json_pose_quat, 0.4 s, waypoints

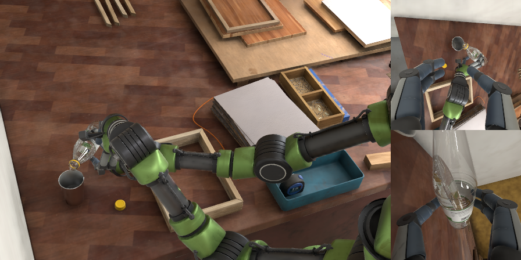R 901 -95 102, 98 -20 -9, 4 -23 97, 54, tips 0 -34 145, 12 36 146, -12 38 146. L 755 65 312, 46 -11 -88, 51 -78 36, 42, tips 0 30 145, 12 -29 147, -12 -29 147. Camera 242 817 1344, 23 -65 -72, -92 -39 6
{"right": {"position": [0.901, -0.095, 0.102], "rotation": [0.474, 0.619, 0.402, 0.480], "gripper": 0.054, "thumb": [0.000, -0.034, 0.145], "index": [0.012, 0.036, 0.146], "middle": [-0.012, 0.038, 0.146]}, "left": {"position": [0.755, 0.065, 0.312], "rotation": [0.127, 0.921, 0.306, 0.206], "gripper": 0.042, "thumb": [0.000, 0.030, 0.145], "index": [0.012, -0.029, 0.147], "middle": [-0.012, -0.029, 0.147]}}

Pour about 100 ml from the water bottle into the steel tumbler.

{"right": {"position": [0.900, -0.094, 0.107], "rotation": [0.500, 0.606, 0.408, 0.466], "gripper": 0.039, "thumb": [0.000, -0.005, 0.136], "index": [0.012, 0.010, 0.140], "middle": [-0.012, 0.013, 0.141]}}
